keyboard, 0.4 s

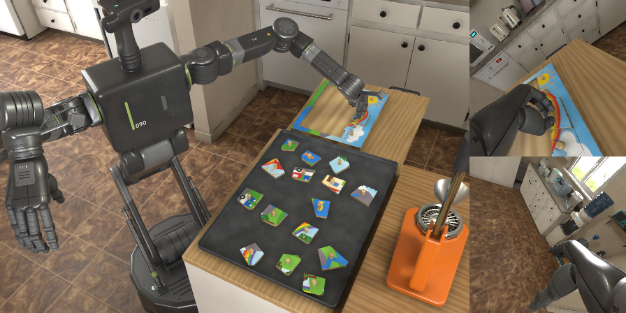R -402 642 535, 0 100 0, 14 0 -99, 96, tips 15 -12 123, 21 106 124, 4 106 125, -13 107 122, -28 104 102. L 397 1091 1362, 4 100 0, -45 1 -89, 3, tips 15 -36 124, 24 -58 125, 6 -51 125, -10 -42 59, -21 -40 53. Base. Camera 1102, -6 68 73, 100 8 0

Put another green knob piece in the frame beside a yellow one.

L> d2 f5 x3
